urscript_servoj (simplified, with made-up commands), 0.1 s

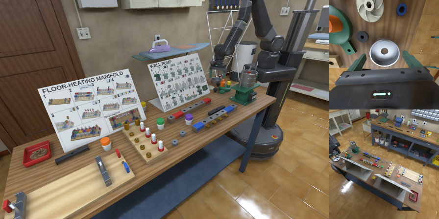R joints -4 48 106 0 26 -27, 465 -39 823, 0 0 -100, 50 -86 0, 107. Torso joints 485. Base. Camera 1131 1086 1297, -16 -84 -52, -98 21 -4
servoj([-0.0658, 0.8341, 1.8475, -0.0004, 0.4593, -0.4627])
rq_move(6)
set_torso([0.485])
set_base([0.000, 0.000, 0.0000])

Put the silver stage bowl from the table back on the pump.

servoj([-0.0673, 0.8735, 1.8464, 0.0001, 0.4203, -0.4615])
set_base([0.000, 0.000, 0.0002])
